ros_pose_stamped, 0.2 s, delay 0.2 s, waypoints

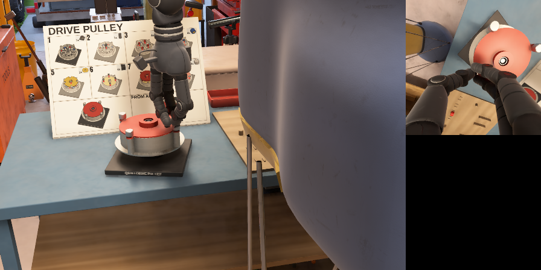R 542 181 121, 0 -1 -100, 95 30 0, 0, tips 0 -8 174, 15 4 176, -15 10 178. Camera -428 410 534, 87 -26 -42, -30 -95 -2
pose: {position: {x: 0.5418, y: 0.1814, z: 0.1207}, orientation: {x: 0.590, y: 0.807, z: -0.004, w: 0.004}}
gripper: {position: 0.0000}
thumb: {thumb_x: 0.0000, thumb_y: -0.0077, thumb_z: 0.1743}
index: {index_x: 0.0152, index_y: 0.0036, index_z: 0.1756}
middle: {middle_x: -0.0152, middle_y: 0.0103, middle_z: 0.1780}

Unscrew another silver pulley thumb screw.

pose: {position: {x: 0.5413, y: 0.1825, z: 0.1197}, orientation: {x: 0.604, y: 0.797, z: -0.004, w: 0.003}}
gripper: {position: 0.0001}
thumb: {thumb_x: 0.0000, thumb_y: -0.0027, thumb_z: 0.1723}
index: {index_x: 0.0152, index_y: 0.0026, index_z: 0.1746}
middle: {middle_x: -0.0152, middle_y: 0.0023, middle_z: 0.1750}
